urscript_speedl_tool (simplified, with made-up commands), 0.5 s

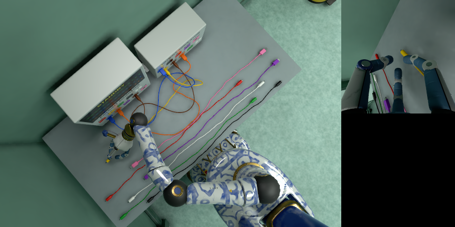R -272 1213 -103, -55 58 -60, 39 81 43, 26, tips 0 -21 146, 18 11 147, -18 11 146. Base. Camera 1274, 0 100 8, 100 0 0

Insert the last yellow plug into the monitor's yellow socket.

speedl(in_tool([-0.001, 0.004, 0.026, 0.00, -0.04, -0.03]), a=5)
rq_move(210)
set_thumb([0.000, 0.000, 0.000])
set_index([0.000, 0.000, 0.000])
set_middle([0.000, 0.000, 0.000])
set_base([0.000, 0.000, 0.000])
